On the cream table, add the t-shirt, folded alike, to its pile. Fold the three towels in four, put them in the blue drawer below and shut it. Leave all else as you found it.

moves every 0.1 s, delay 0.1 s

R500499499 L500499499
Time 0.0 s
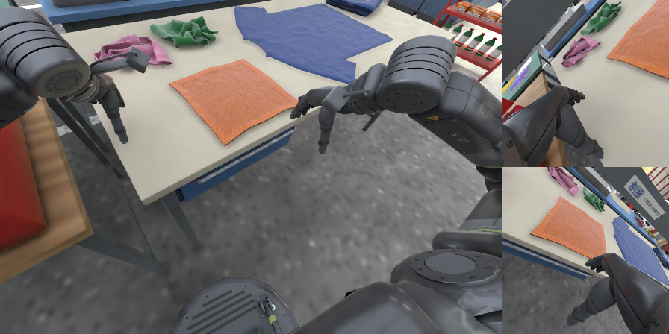C556 R541580330500600500459500591096t515488623i521606624m504606625r487607622l472604602e623558285 L434584333500600500540500409096t515512623i521394624m504394625r487393622l472396602e391556254 E475544

E494490
E479466
E462437
E452420
E455425
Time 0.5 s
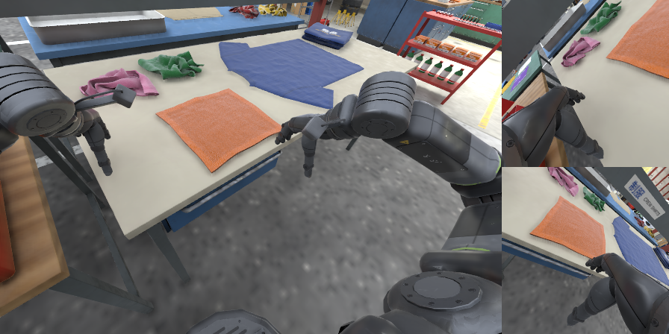C544 R529584332500600500449500586096t515488623i521606624m504606625r487607622l472604602e615562296 L422589322500600500551500414096t515512623i521394624m504394625r487393622l472396602e389560238 E468532

E470450
hold
hold
hold
hold
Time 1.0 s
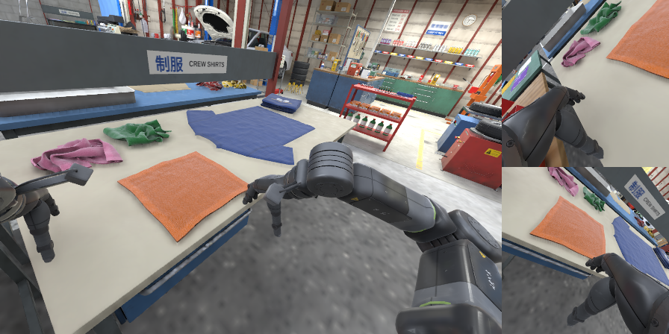C533 R519588333500600500440500580096t515488623i521606624m504606625r487607622l472604602e608566306 L413593312500600500560500420096t515512623i521394624m504394625r487393622l472396602e389565225 E462522

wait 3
B500498500
B500494501
B501490501
B501485502
B501481502
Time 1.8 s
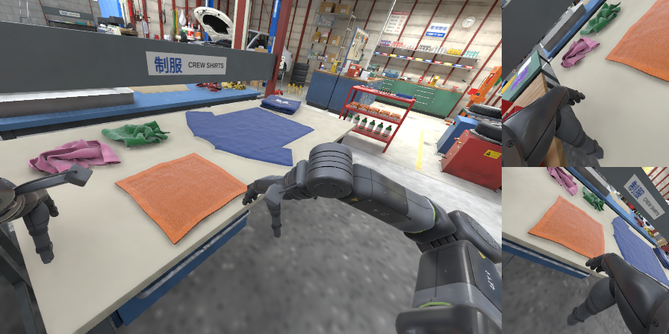C533 R519588333500600500440500580096t515488623i521606624m504606625r487607622l472604602e609566307 L413593312500600500560500420096t515512623i521394624m504394625r487393622l472396602e389565226 E462522

R501499499 B501478503
B501474503
B502470504
B502466505
B502463505
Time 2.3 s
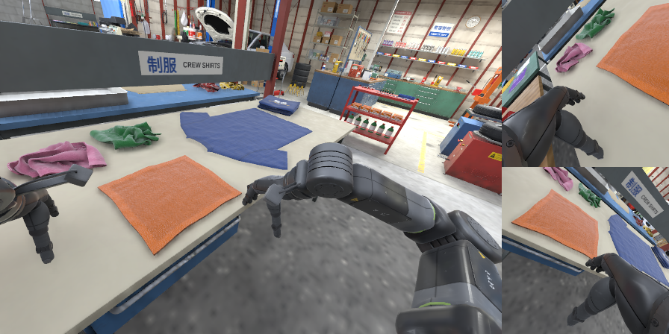C533 R519588333500600500440500580096t515488623i521606624m504606625r487607622l472604602e609566307 L413593312500600500560500420096t515512623i521394624m504394625r487393622l472396602e390565226 E462522

B502460505
B502456505
B502453506
B503450507
B503447507
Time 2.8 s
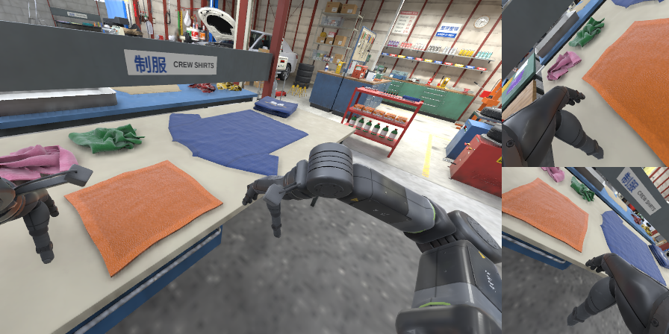C533 R519588333500600500440500580096t515488623i521606624m504606625r487607622l472604602e607566305 L413593312500600500560500420096t515512623i521394624m504394625r487393622l472396602e387565224 E462522

L499499499 B503444507
B503442507
B504440508
B504437508
B503435508
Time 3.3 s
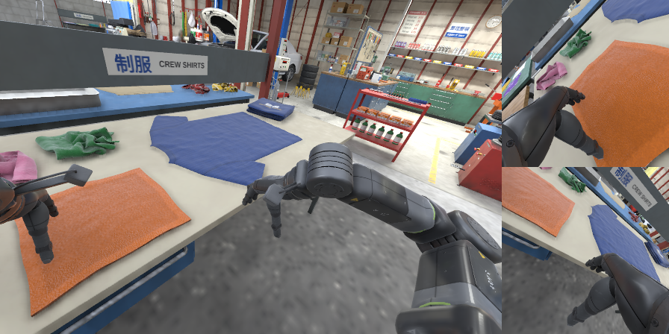C533 R519588333500600500440500580096t515488623i521606624m504606625r487607622l472604602e608566307 L413593312500600500560500420096t515512623i521394624m504394625r487393622l472396602e389565225 E462522

B503433508
B504433509
B504431509
B504430509
B504429509
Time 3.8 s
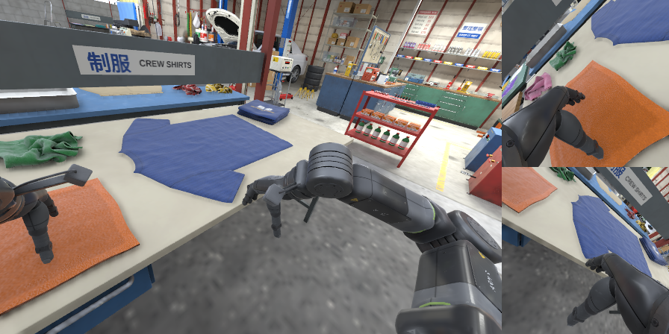C533 R519588333500600500440500580096t515488623i521606624m504606625r487607622l472604602e608566306 L413593312500600500560500420096t515512623i521394624m504394625r487393622l472396602e389565225 E462522

B505428509
B504429509
B504428509
B504427510
B504428509
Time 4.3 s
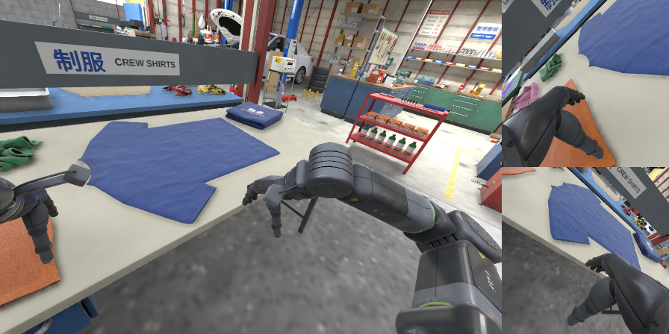C533 R519588333500600500440500580096t515488623i521606624m504606625r487607622l472604602e608566307 L413593312500600500560500420096t515512623i521394624m504394625r487393622l472396602e389565225 E462522

B504428509
B504429509
B504430509
B504432509
B504433509
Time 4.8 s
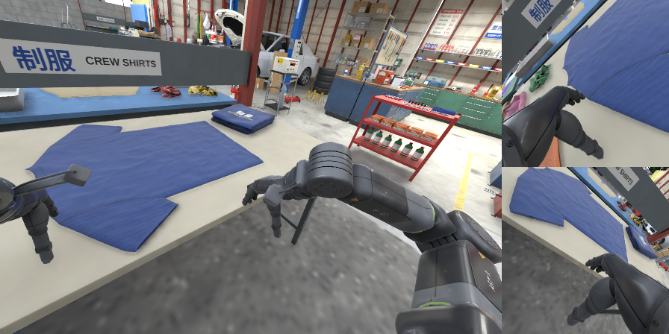C533 R519588333500600500440500580096t515488623i521606624m504606625r487607622l472604602e608566306 L413593312500600500560500420096t515512623i521394624m504394625r487393622l472396602e389565225 E462522

B504435508
B504437508
B503438508
B503441508
B503444507
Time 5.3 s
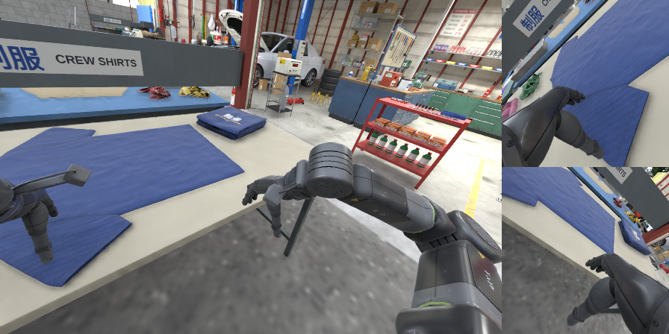C533 R519588332500600500440500580096t515488623i521606624m504606625r487607622l472604602e606566304 L413593312500600500560500420096t515512623i521394624m504394625r487393622l472396602e387565223 E462522

B503446507
B503448507
B503452506
B502456505
B502459505
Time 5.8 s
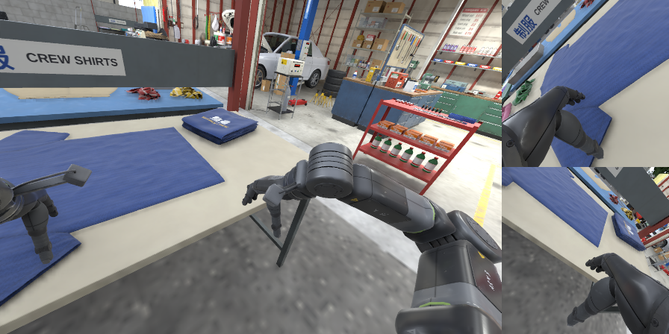C533 R519588332500600500440500580096t515488623i521606624m504606625r487607622l472604602e608566306 L413593312500600500560500420096t515512623i521394624m504394625r487393622l472396602e389565225 E462522

B502462505
B502466505
B502469504
B501473503
B501477503
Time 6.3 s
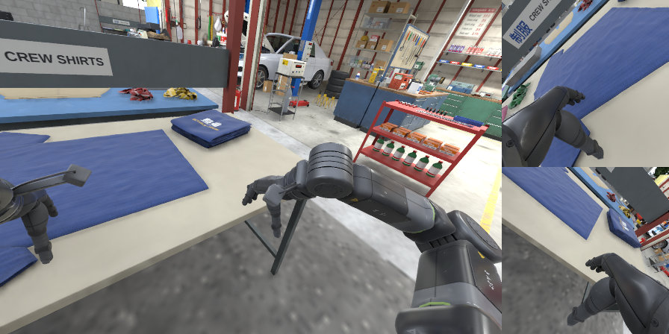C533 R519588332500600500440500580096t515488623i521606624m504606625r487607622l472604602e608566306 L413593312500600500560500420096t515512623i521394624m504394625r487393622l472396602e389565225 E462522

B501481503
B501484502
B501489501
B500493501
hold
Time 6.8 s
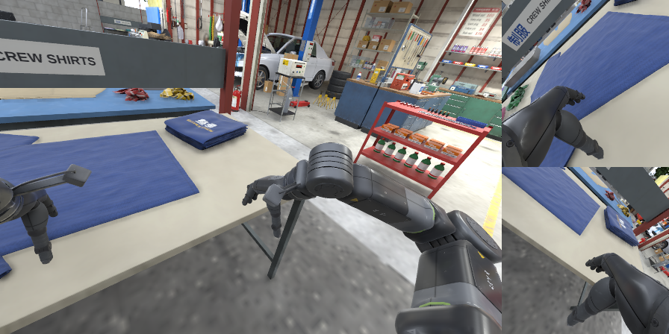C533 R519588332500600500440500580096t515488623i521606624m504606625r487607622l472604602e608566306 L413593312500600500560500420096t515512623i521394624m504394625r487393622l472396602e389565225 E462522

hold
hold
hold
hold
hold
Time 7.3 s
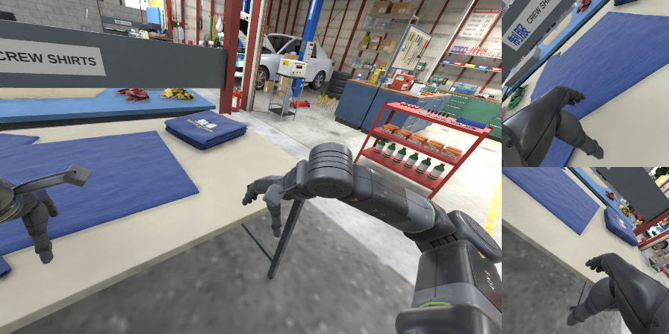C533 R519588333500600500440500580096t515488623i521606624m504606625r487607622l472604602e608566306 L413593312500600500560500420096t515512623i521394624m504394625r487393622l472396602e389565225 E462522

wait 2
E507501
E529502
E562503
E594505
E613506
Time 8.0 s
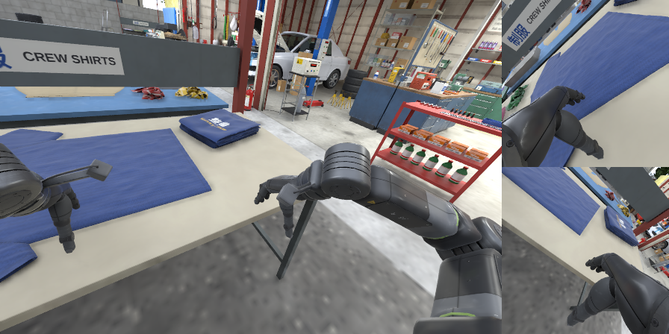C535 R534588329500600500452500588096t515488623i521606624m504606625r487607622l472604602e619566290 L426592324500600500548500412096t515512623i521394624m504394625r487393622l472396602e390564241 E470522

E613506
E593505
E559503
hold
hold
